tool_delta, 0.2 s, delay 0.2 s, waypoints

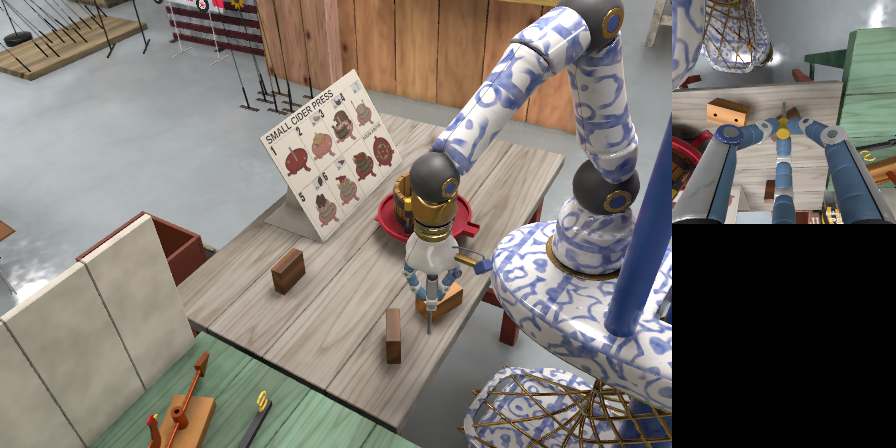R 110 729 694, 0 100 -1, -92 0 -40, 10, tips 0 -14 146, 11 6 146, -11 6 146. Base. Camera 914, -5 62 78, 100 8 0

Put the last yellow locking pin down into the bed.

R409465469501499505490t500512494i484491490m514491491 B500500500
